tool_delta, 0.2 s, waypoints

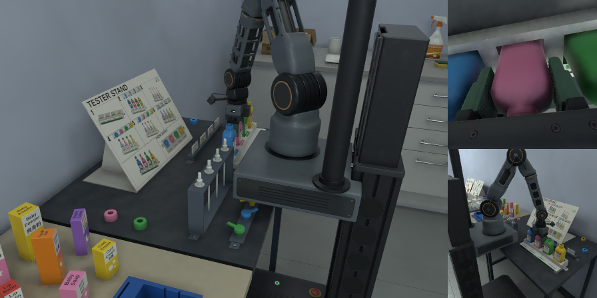R 54 520 1238, 0 100 0, 29 0 96, 57. Base. Camera 609, 1 44 90, 100 -2 0

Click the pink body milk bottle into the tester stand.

R500500500500500500513 B500500500
